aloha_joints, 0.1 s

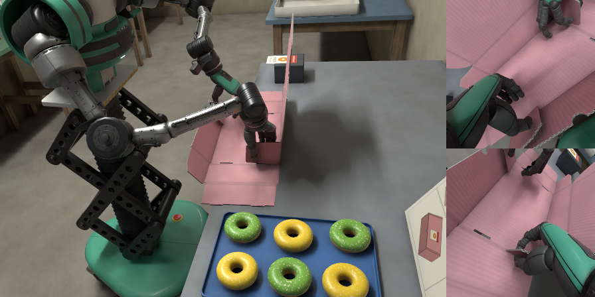R joints 36 25 -27 83 58 -90 -64, 492 -159 829, 1 -20 -98, 3 98 -20, 24, tips 14 41 123, 21 54 121, 4 108 126, -12 109 120, -28 79 109. L joints 68 42 -93 122 37 -79 84, 375 56 850, -20 -1 -98, -98 5 19, 41, tips 16 -20 124, 21 -76 125, 4 -76 125, -12 -77 121, -28 -78 110. Torso joints 294. Base. Camera 625 -989 1442, -21 80 -56, 98 19 -10
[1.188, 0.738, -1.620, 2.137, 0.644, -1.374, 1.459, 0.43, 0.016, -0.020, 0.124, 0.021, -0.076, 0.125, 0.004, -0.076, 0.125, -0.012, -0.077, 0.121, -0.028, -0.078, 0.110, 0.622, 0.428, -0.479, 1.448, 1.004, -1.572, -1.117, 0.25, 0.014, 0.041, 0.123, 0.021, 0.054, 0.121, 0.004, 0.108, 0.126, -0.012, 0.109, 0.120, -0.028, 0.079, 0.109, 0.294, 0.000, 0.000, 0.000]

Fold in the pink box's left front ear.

[1.231, 0.779, -1.570, 2.175, 0.710, -1.379, 1.400, 0.46, 0.016, -0.017, 0.125, 0.021, -0.076, 0.125, 0.004, -0.076, 0.125, -0.012, -0.077, 0.121, -0.028, -0.079, 0.110, 0.628, 0.420, -0.504, 1.426, 0.975, -1.572, -1.109, 0.10, 0.018, 0.054, 0.118, 0.021, 0.046, 0.118, 0.002, 0.111, 0.125, -0.012, 0.110, 0.120, -0.028, 0.079, 0.109, 0.293, 0.000, 0.000, 0.000]
